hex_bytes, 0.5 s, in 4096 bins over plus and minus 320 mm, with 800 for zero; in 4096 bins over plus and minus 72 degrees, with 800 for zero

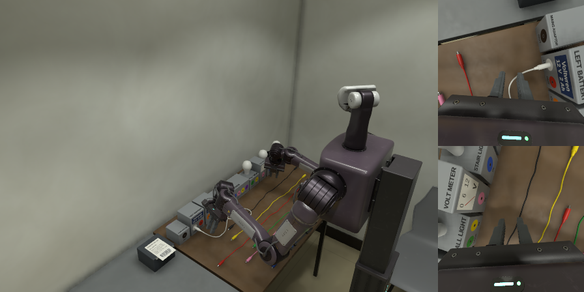R 305 1046 1617, 5 94 34, 95 6 -30, 22. L -44 1045 1175, -31 94 -16, -52 -3 85, 22. Base. Camera 1132, 0 47 88, 100 1 0

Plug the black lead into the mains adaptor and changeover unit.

A399108F170080E9CBCC77C67CC81A8CD806648CC7800800800
